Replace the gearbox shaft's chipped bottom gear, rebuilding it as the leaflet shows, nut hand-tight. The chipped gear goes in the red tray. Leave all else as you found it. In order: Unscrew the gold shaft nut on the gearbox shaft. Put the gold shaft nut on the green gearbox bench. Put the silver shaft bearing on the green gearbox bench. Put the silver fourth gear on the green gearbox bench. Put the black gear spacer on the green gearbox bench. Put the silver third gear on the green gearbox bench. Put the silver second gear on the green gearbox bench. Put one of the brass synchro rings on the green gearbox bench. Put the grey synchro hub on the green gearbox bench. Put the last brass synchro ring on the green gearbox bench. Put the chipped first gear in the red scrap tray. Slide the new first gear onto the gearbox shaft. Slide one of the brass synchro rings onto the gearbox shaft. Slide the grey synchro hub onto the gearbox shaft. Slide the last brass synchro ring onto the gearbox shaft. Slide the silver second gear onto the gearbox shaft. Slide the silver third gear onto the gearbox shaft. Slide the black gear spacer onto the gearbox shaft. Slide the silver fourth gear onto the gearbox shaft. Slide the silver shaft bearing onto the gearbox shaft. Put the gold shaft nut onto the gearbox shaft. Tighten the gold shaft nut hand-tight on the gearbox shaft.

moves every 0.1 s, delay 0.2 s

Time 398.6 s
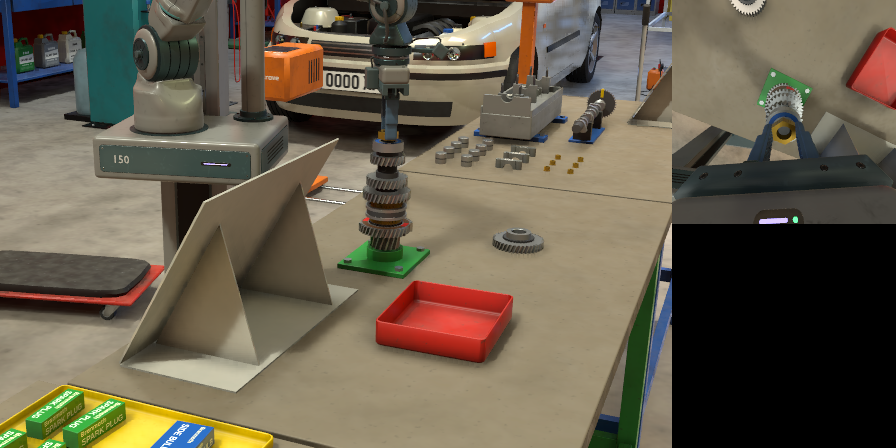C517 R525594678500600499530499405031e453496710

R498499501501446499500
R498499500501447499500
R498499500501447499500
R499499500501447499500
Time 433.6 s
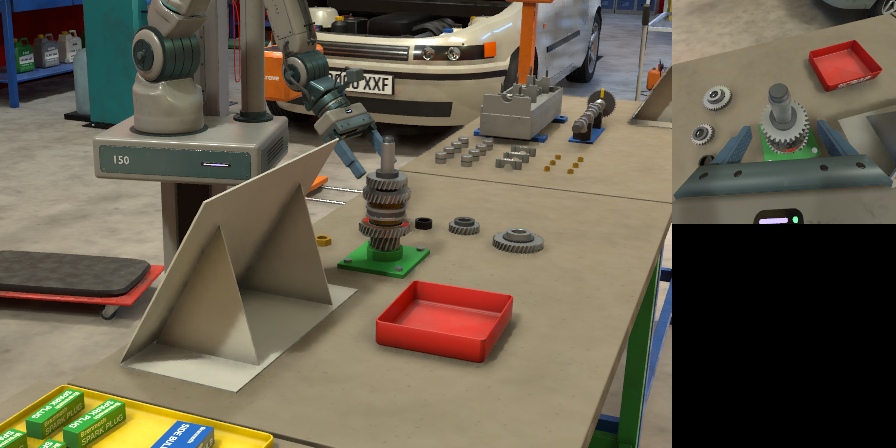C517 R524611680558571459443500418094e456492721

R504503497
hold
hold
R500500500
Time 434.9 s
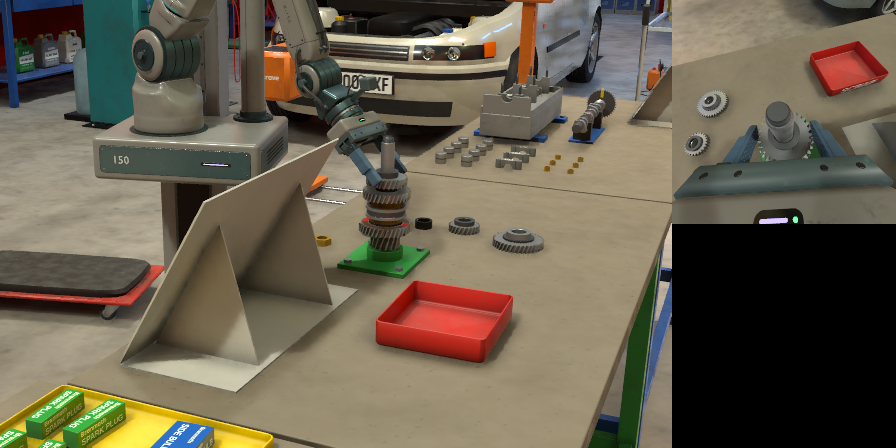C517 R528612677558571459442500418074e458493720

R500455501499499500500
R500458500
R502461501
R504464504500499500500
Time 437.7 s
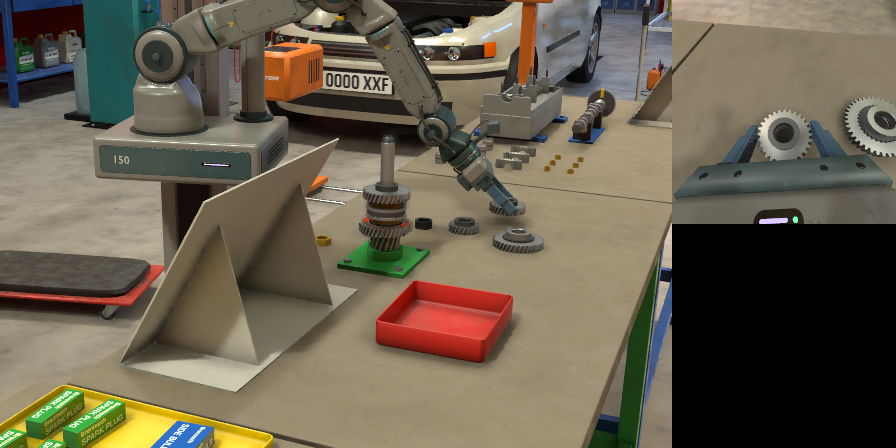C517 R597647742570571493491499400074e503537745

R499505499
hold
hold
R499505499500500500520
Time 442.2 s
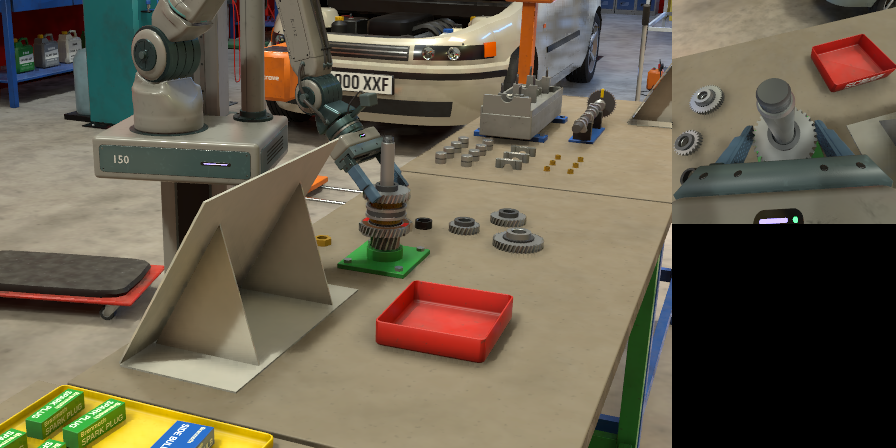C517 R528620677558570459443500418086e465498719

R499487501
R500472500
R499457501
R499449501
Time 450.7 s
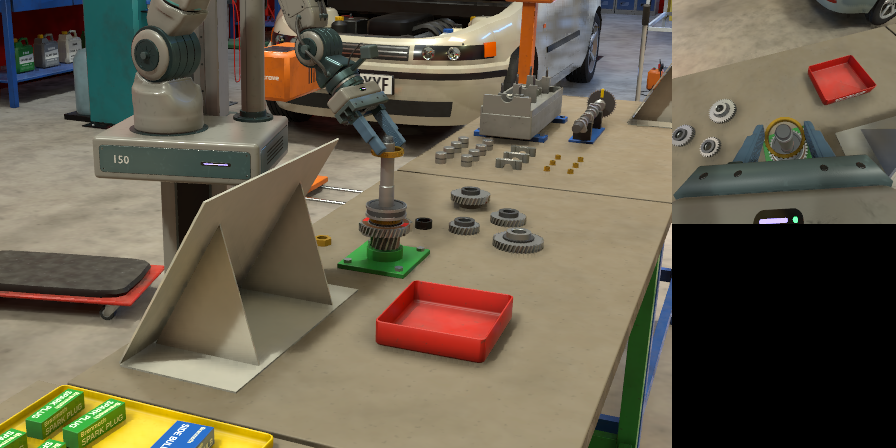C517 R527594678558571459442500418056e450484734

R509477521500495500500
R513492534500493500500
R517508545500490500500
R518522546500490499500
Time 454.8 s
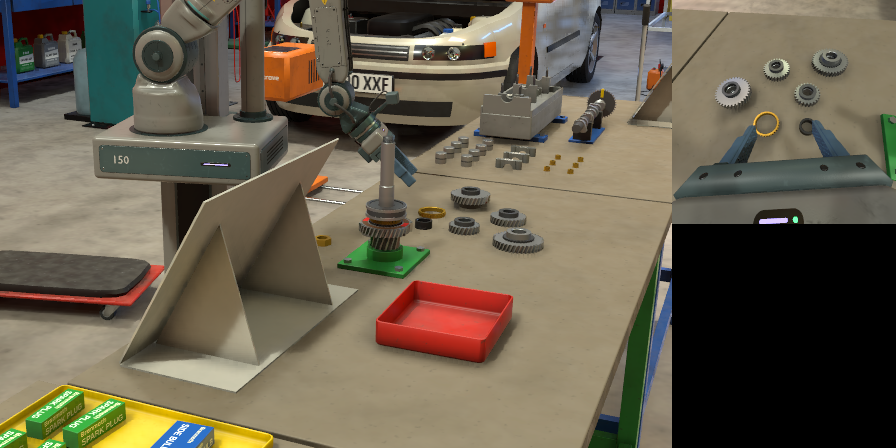C517 R541629740570571490485500401083e481502747

R470490456500511500500
R470490456500512500503
R470491456499512500500e485490488
R471491456499512500503e485491489
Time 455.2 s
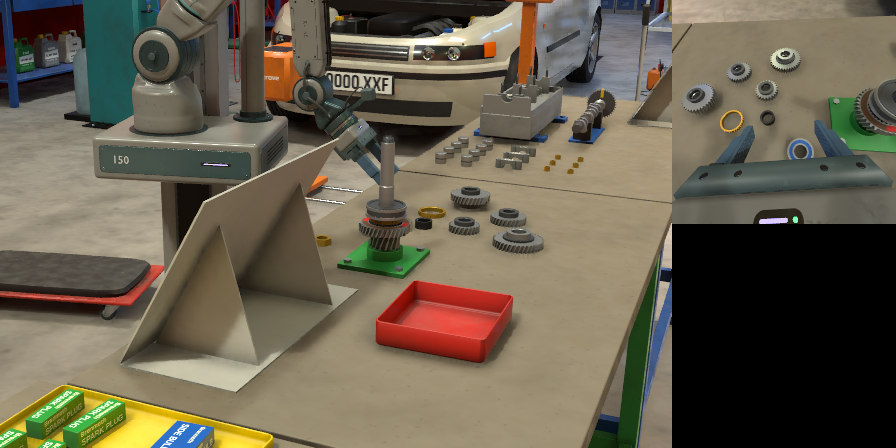C517 R528625721568570478469501405089e474497738

R472491456500513500500e484491486
R474492454500513500500e485493485
R485497452500512500500
R499503452500510500500
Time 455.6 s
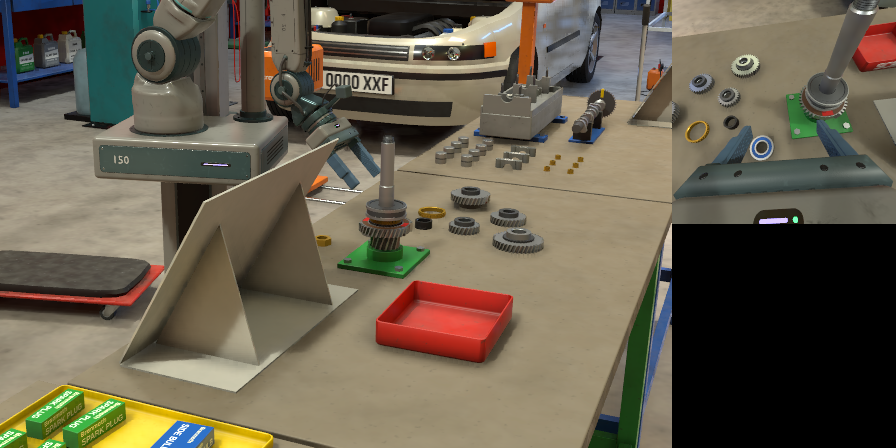C517 R515621701562570466452500413092e467493733

R516510458500506500500
R527514466500503500503
R528513476
R522510484500501500500
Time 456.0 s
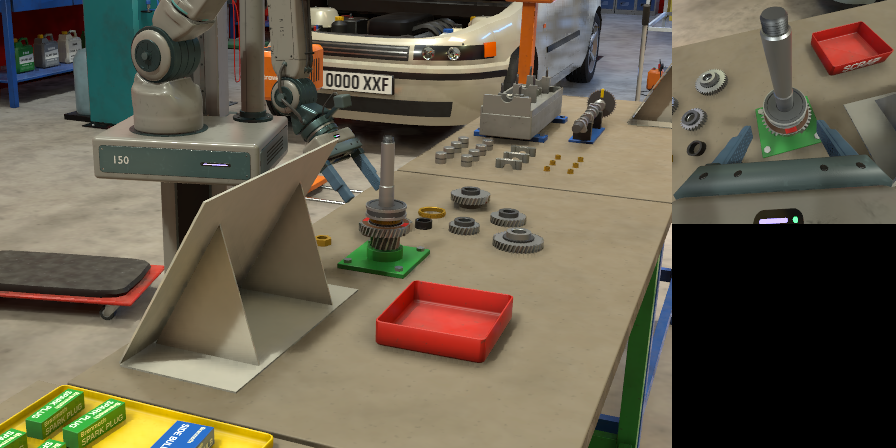C517 R520624683559570460443500418095e469499724

R515507490
R510506494
hold
hold
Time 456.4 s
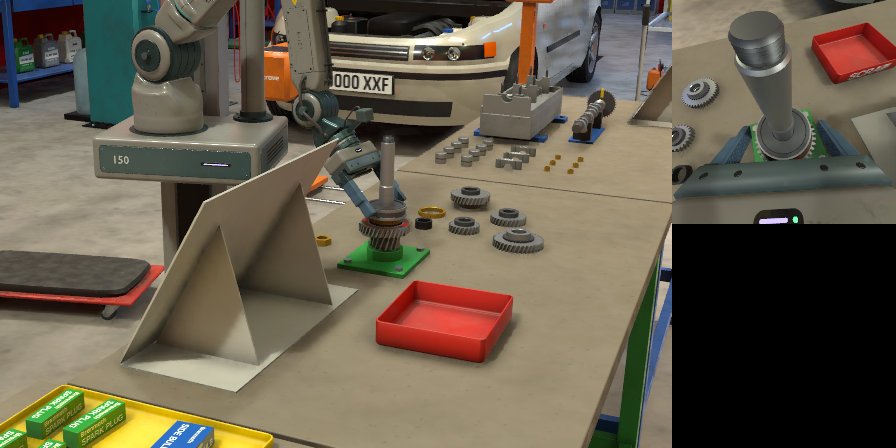C517 R527628678558570459442500418095e473503722

hold
R500500500
R500500500500500500462
R500500500
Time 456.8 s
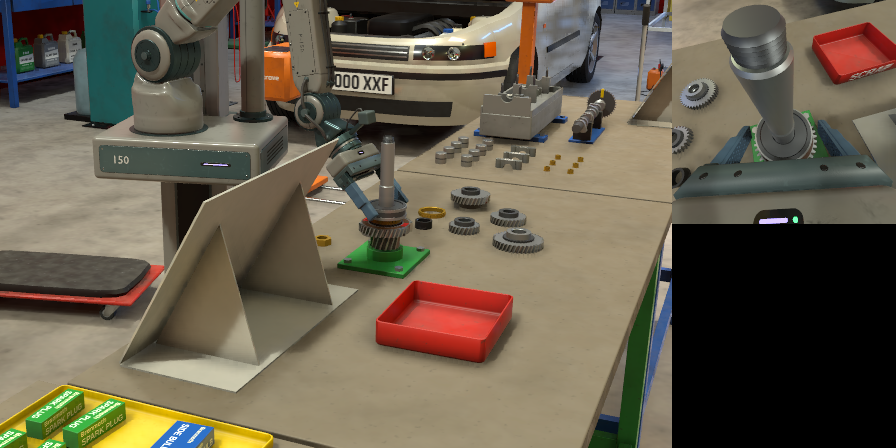C517 R528628677558570459442500418095e474504721

hold
hold
R500499500
R500492500
R500482500
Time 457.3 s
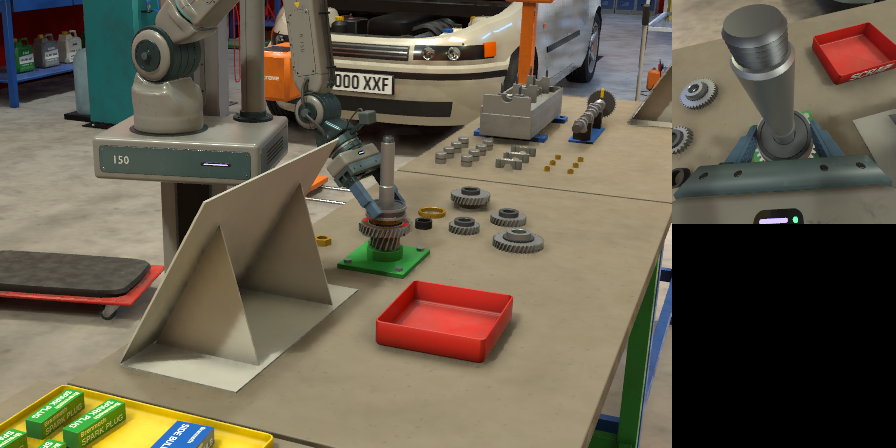C517 R528628677558570459442500418070e474504721

R500466500
R500455500
R500447500
R500445500
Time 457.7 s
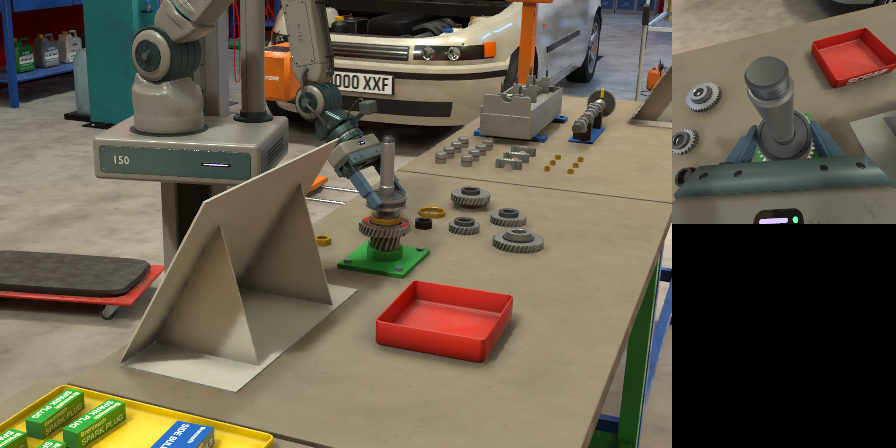C517 R528621677558571459442500418070e469499724

R500448501
R500453501499499500500
R501458500
R501463502500499500500
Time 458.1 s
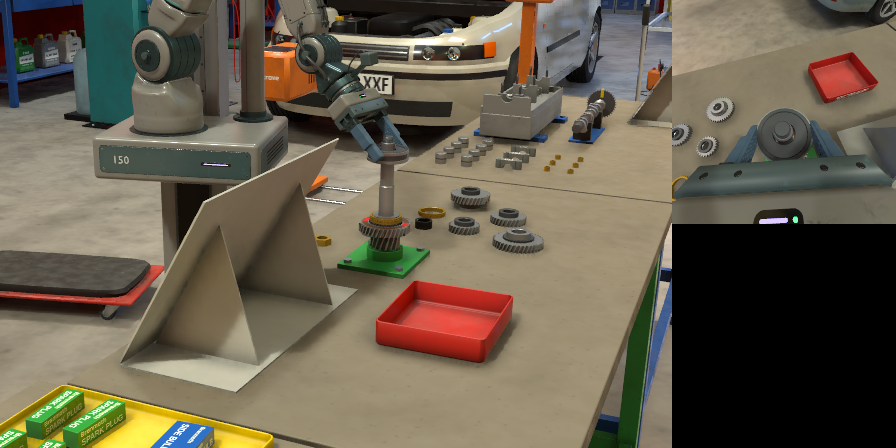C517 R527599677558571459442500418070e454486732

R501470514500497500500
R502479528500495499500
R503494542500492499500
R504508549500490500500
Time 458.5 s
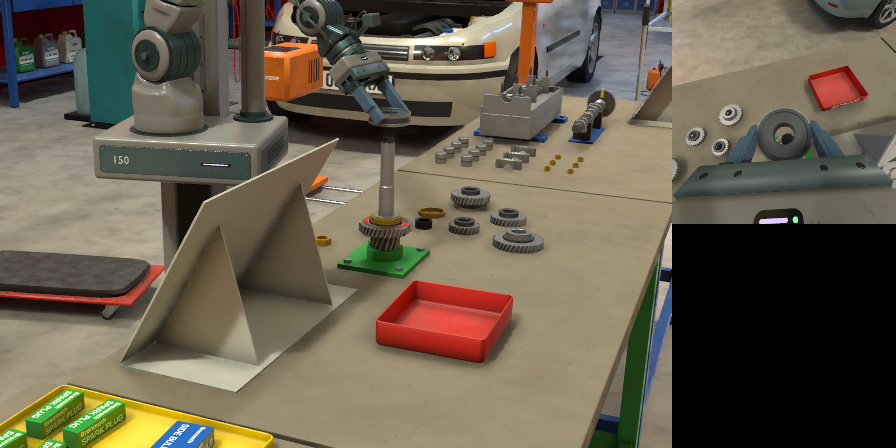C517 R528583681559571461445500416070e441479741

R504520549500490500500
R504528547500490500500
R503532544500490500500e523507505
R503532543500490500500
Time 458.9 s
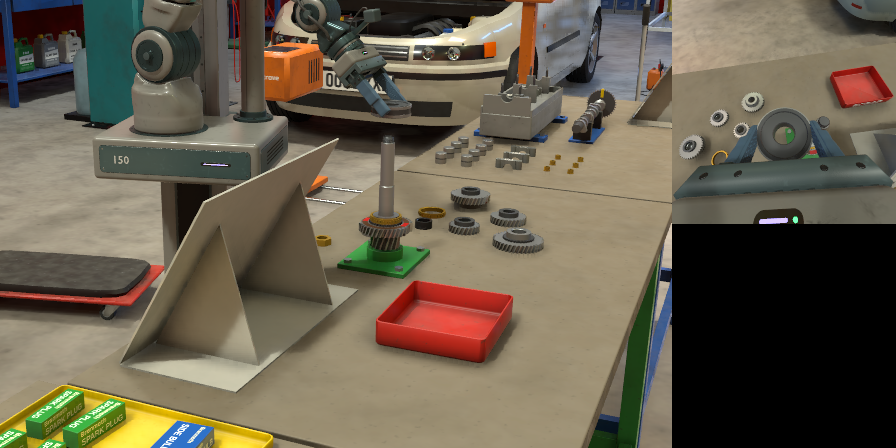C517 R530588702564571470457500410070e444479744

R503532544500490500500
R502532544500490500500
R502531544500490500500
R502531544500490500500
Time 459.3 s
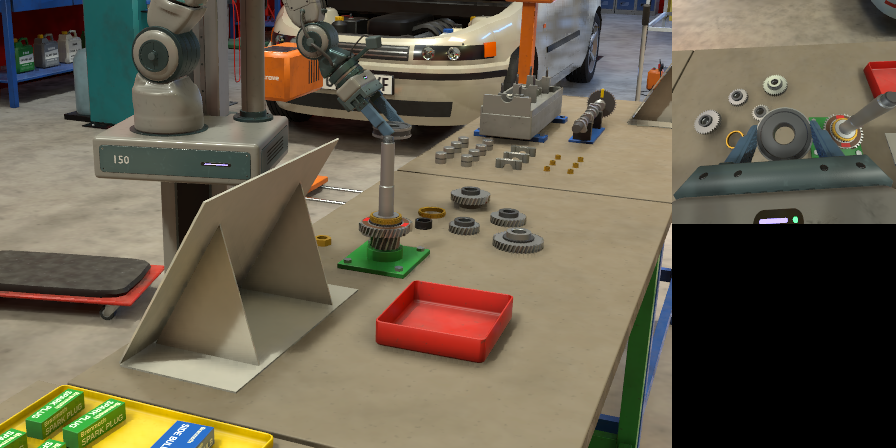C517 R532603721568571480472500404070e456484746

R503531544500490500500
R503532543500490500500
R502532543500490500500
R502531544500490500500
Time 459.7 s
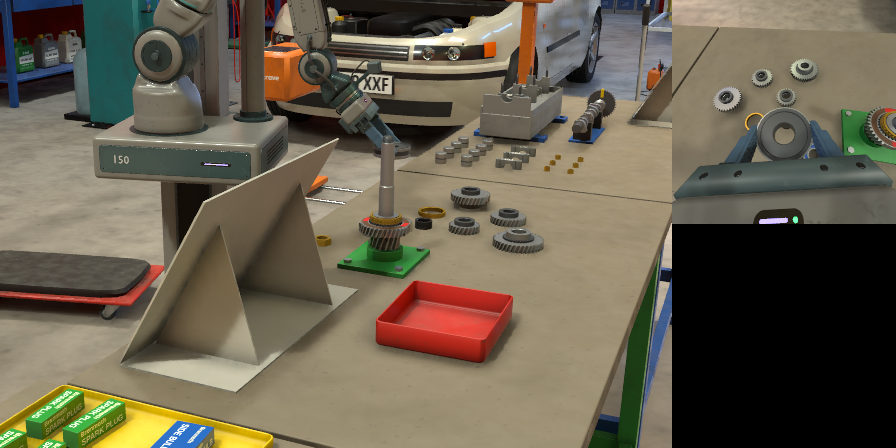C517 R534615738570571489484500401070e467490748

R502531544500490500500
R502532543500490499500e530530520
R501533541500490499500e528532521
R501532537500491500500
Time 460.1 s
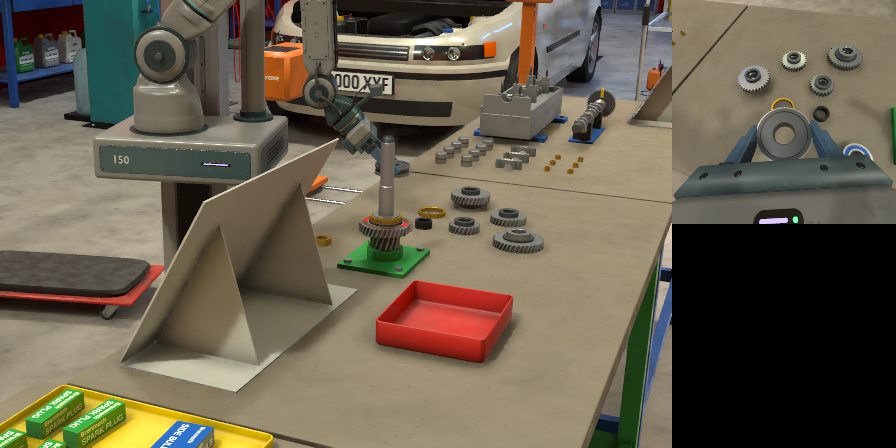C517 R536632759570571501501499400070e485505756

R500530524
R499526511500498500500
R499519503
R499512500
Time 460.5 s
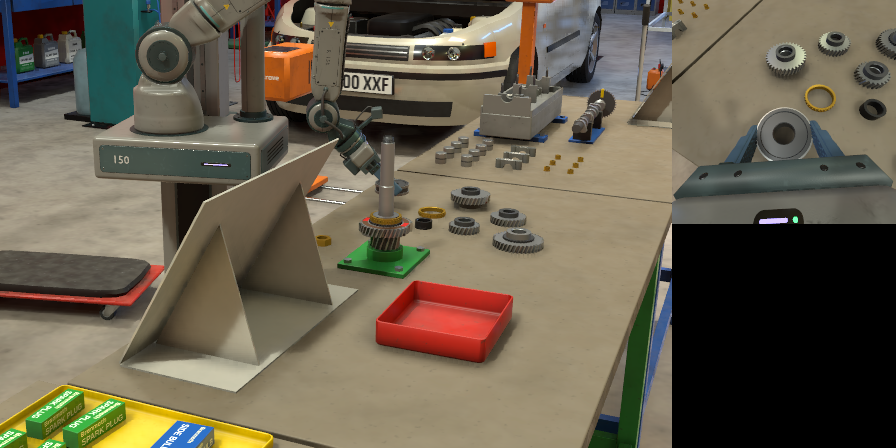C517 R537646772570571507511499401070e495519762

R499505499
hold
hold
R499501499500500500524
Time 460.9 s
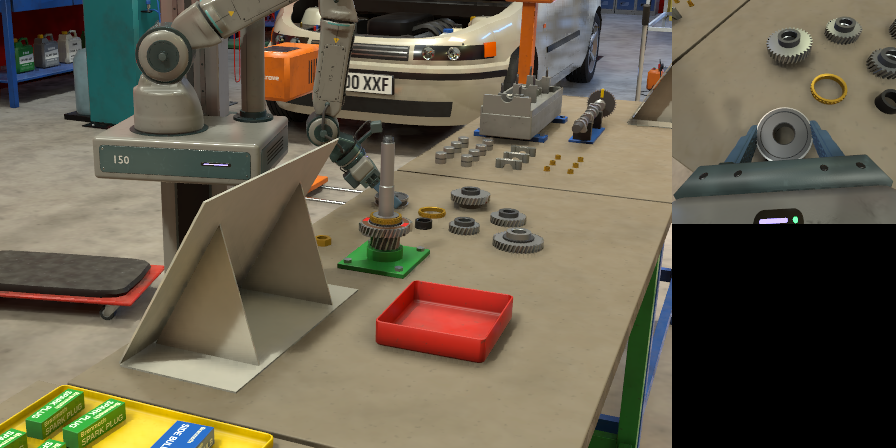C517 R537651773570571508512500401070e497522762

hold
hold
hold
R498496500
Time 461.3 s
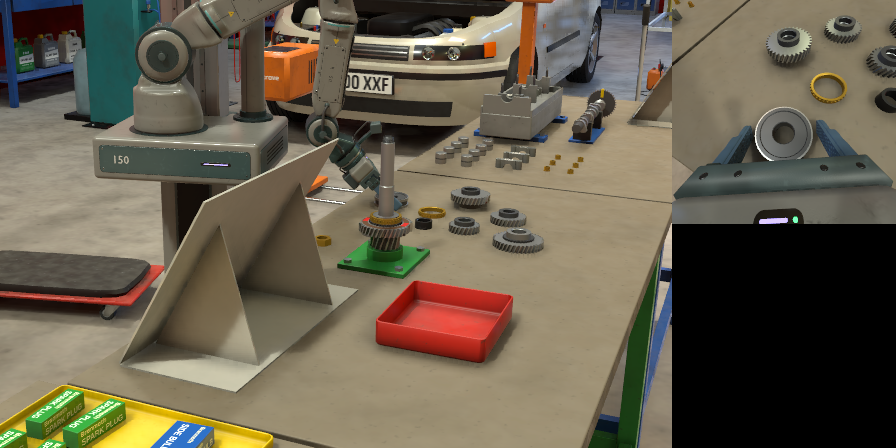C517 R537651772570570509512500401094e497523762

R496489500
R492478498
R487466495500501500500
R484462485500504500497
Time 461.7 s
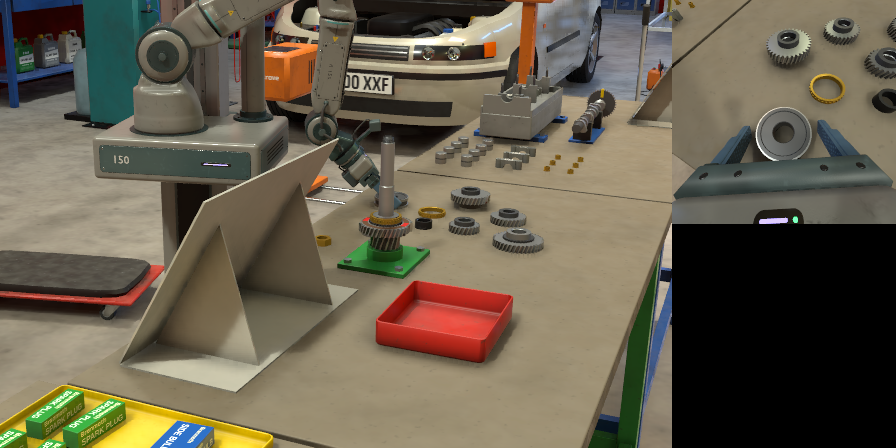C517 R536649772570571508512500401094e496520762

R484465472500507500500e472464491
R487473459500511500500
R491483451500514500500
R493490447500515500496
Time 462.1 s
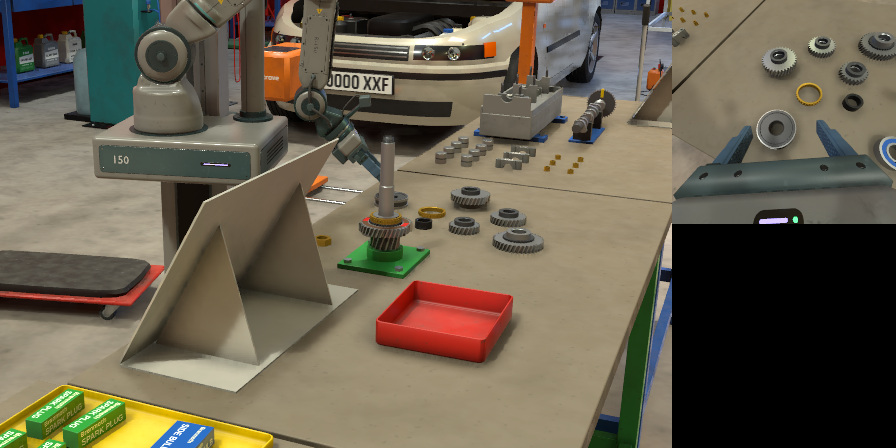C517 R530635766571571504506500400091e485506759

R494492445500515500500
R494492445499514500497
R493493445499514500500
R493493446500513500500e490494481
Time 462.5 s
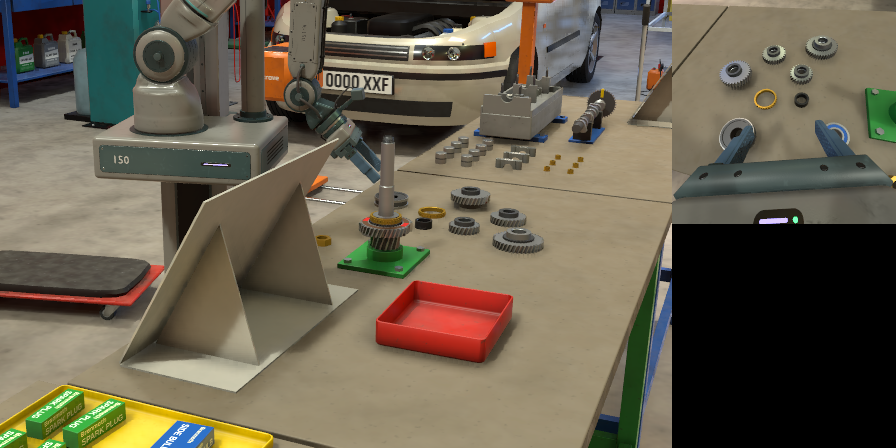C517 R526628740570571487482500402084e478499747

R493492446500513500500
R493492446500513500495
R493492446500512500500
R493493445500512500500
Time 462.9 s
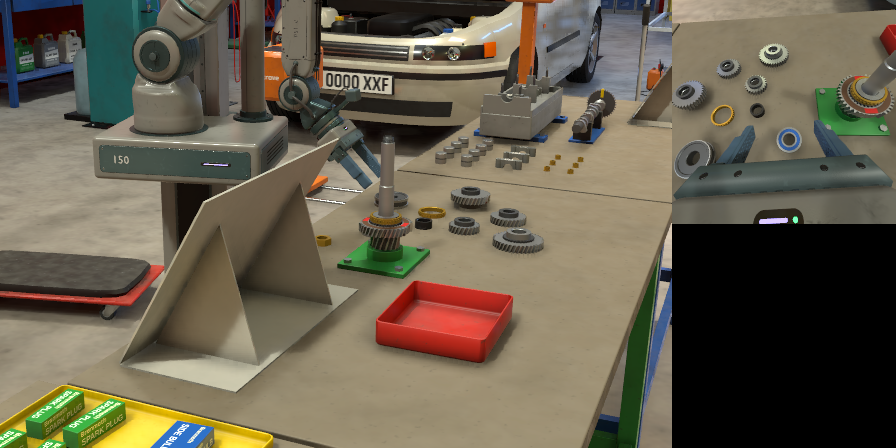C517 R522625717566571474463500407079e473496738

R493493446500511500500
R499499449500510500497
R509508454500508500500e509514483
R516516464500505500500
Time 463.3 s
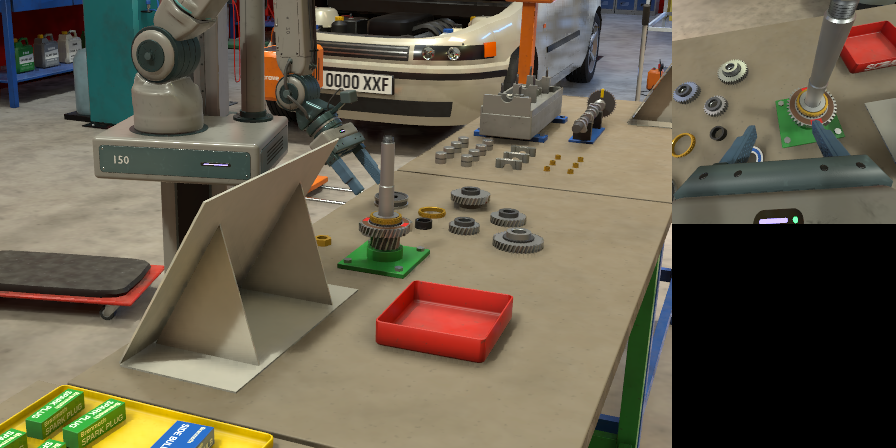C517 R519622693560571463448500415076e469496729

R518518477
R515515487
R511510493
R507505496
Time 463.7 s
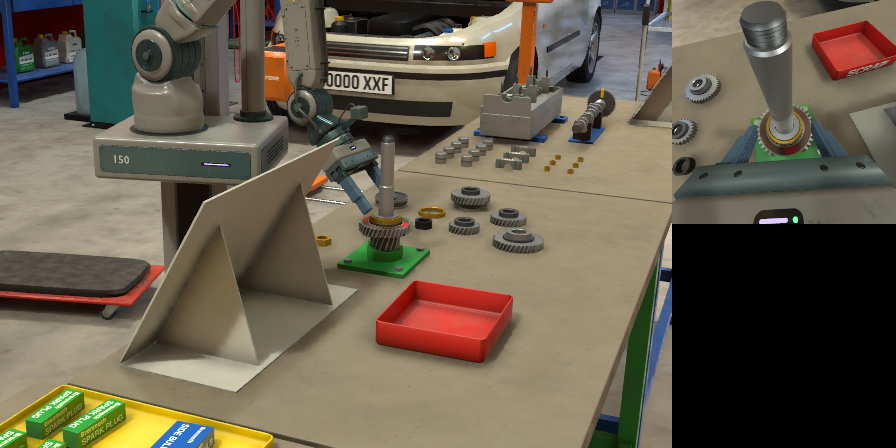C517 R525628680558571460443500418076e474503724

hold
hold
hold
hold
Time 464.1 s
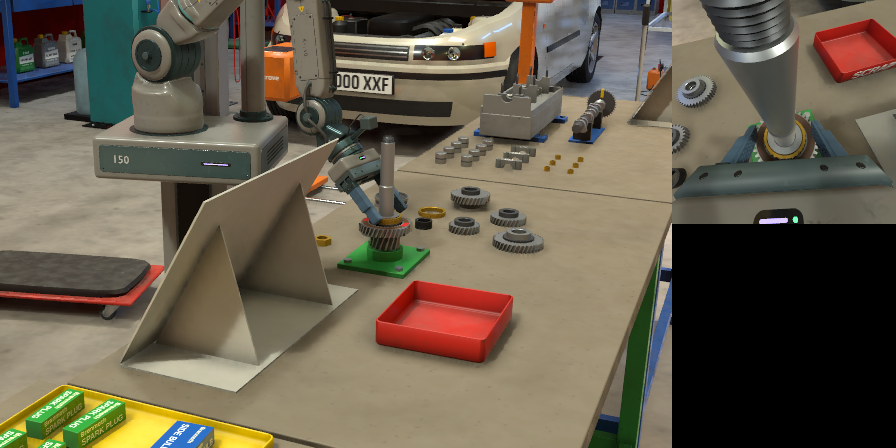C517 R528631677558571460443500418076e476506722

R500500500500500500466
hold
hold
hold
R499496500
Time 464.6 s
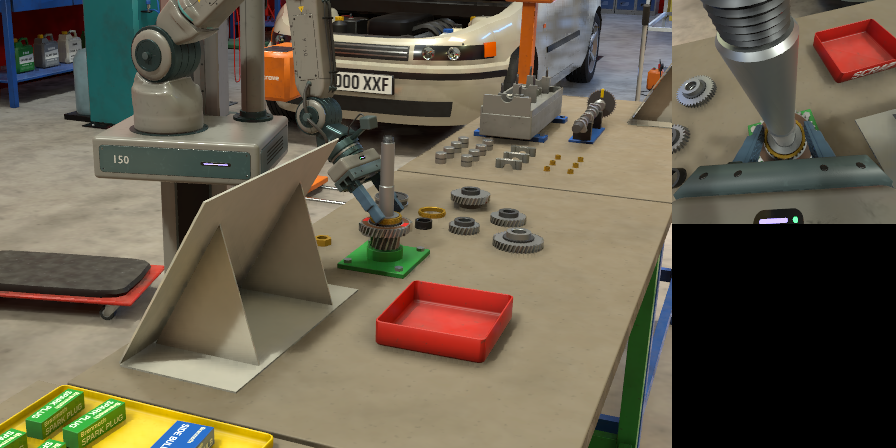C517 R528631677558571460443500418056e476506722

R499488500
R500475501
R500463501
R500453500
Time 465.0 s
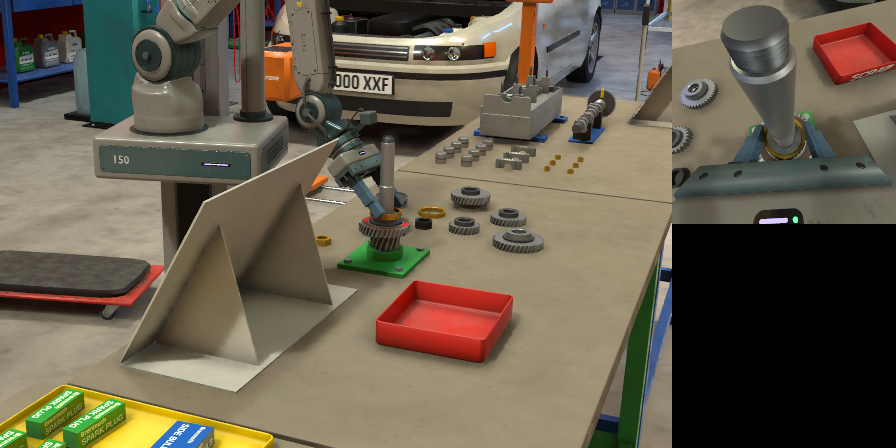C517 R528625677558571460443500418056e473502724

R499448500
R499448500
R500450501
R500454501
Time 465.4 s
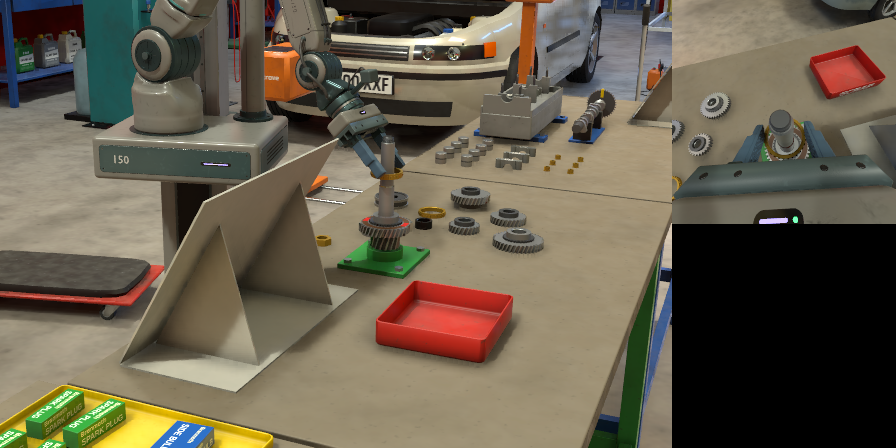C517 R527604678558571459443500418056e458488731

R500460501
R501470509500498500500
R501481525500495500500
R501496539500493500500
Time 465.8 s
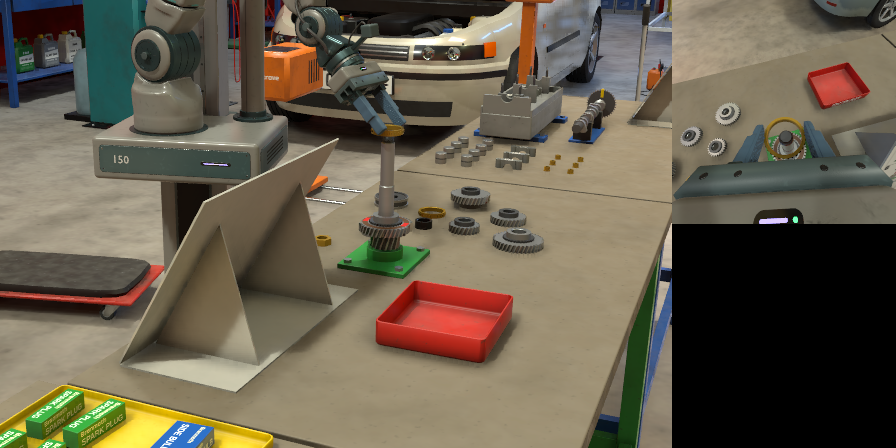C517 R527587679558571460444500417056e445481738

R501511547500491500500
R502525546500490500500
R501534541500491500500
R501539538500492500500
